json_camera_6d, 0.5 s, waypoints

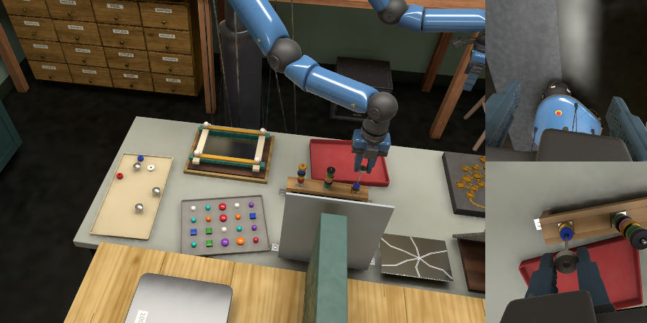R 349 15 1238, -1 68 73, -99 -12 10, 25. L 804 -294 1519, 0 68 73, -40 67 -63, 94. Base. Camera 1078, 0 -68 -73
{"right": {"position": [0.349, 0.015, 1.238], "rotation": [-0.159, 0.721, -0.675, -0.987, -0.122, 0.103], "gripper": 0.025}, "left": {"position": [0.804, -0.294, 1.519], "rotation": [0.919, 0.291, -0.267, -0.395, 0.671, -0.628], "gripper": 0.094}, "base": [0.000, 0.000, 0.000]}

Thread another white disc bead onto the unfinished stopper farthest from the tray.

{"right": {"position": [0.347, 0.020, 1.240], "rotation": [-0.159, 0.721, -0.675, -0.987, -0.120, 0.105], "gripper": 0.017}, "left": {"position": [0.803, -0.295, 1.519], "rotation": [0.919, 0.290, -0.268, -0.395, 0.671, -0.627], "gripper": 0.094}, "base": [0.000, 0.000, 0.000]}
